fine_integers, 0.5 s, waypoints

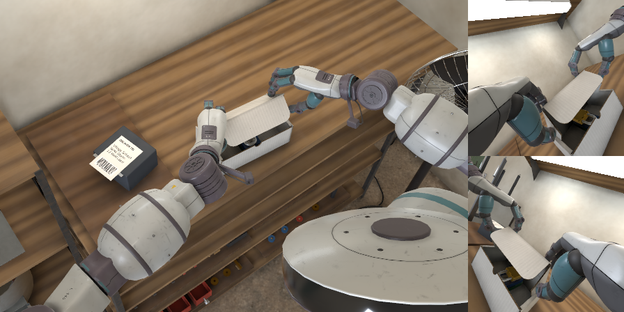R 582 -463 1006, 46 23 -86, 80 30 51, 48, tips 22 24 154, 30 92 154, 6 92 154. L 621 -254 1008, 37 -37 -85, -64 56 -52, 47, tips 22 -24 153, 30 -91 154, 6 -92 154. Base. Camera 26 310 2158, 37 -40 -84, -68 -74 5
58227,-46299,100648,15747,23122,6717,4827,2240,2358,15352,2972,9224,15425,575,9227,15440,62073,-25436,100807,-11659,26014,-7497,4704,2200,-2414,15318,2994,-9134,15450,580,-9182,15442,0,0,0

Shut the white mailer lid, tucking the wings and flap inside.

58326,-46467,101600,18253,25318,1737,4696,2138,2368,15352,2972,9057,15476,577,9236,15489,62047,-25378,101777,-13451,28300,-1732,4625,2095,-2408,15318,2893,-9045,15447,579,-9185,15446,-1,4,1
